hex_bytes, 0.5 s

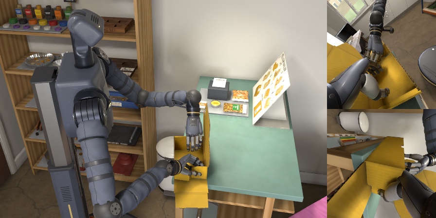R 131 1075 1160, 83 56 1, 0 -1 100, 0, tips 11 39 124, 22 51 126, 4 51 123, -12 50 120, -28 50 110. L 102 1028 1301, 0 100 1, 4 -1 100, 52, tips 15 -13 124, 21 -80 125, 4 -81 125, -12 -81 121, -27 -81 109. Base. Camera 1951, -1 54 84, 100 2 0

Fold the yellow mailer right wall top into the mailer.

800800800800800800FE88008008008008008008008008008008008008008008007FA7F9A818008008006D08008008008008008008008008008008008007FF7EA802800800800
